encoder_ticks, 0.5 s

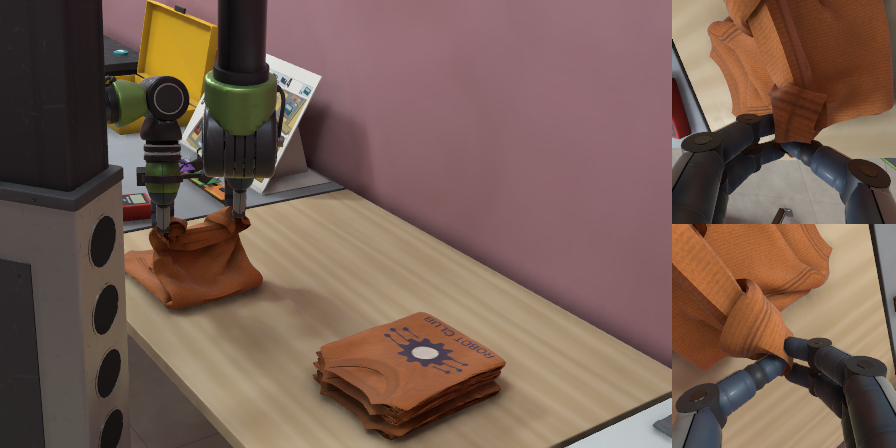R joints -20 -4 96 -2 -108 -5, 439 -88 129, 37 18 -91, 82 39 41, 0, tips 0 -7 142, 12 7 144, -12 7 144. L joints -46 -10 103 15 -98 73, 325 5 129, 37 18 -91, -82 -39 -41, 0, tips 0 5 141, 12 -7 145, -12 -5 144. Torso joints 798. Base. Camera -1016 -623 770, 89 21 -39, 25 -97 6
1817,2006,3145,2030,815,1986,0,0,-7,142,12,7,144,-12,7,144,1528,1935,3214,2218,937,2873,0,0,5,141,12,-7,145,-12,-5,144,798,0,0,2048

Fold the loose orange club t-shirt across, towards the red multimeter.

1817,2007,3144,2030,815,1985,0,0,16,128,12,-13,134,-12,-12,134,1529,1936,3213,2218,937,2873,0,0,-16,128,12,13,134,-12,12,134,798,0,1,2048
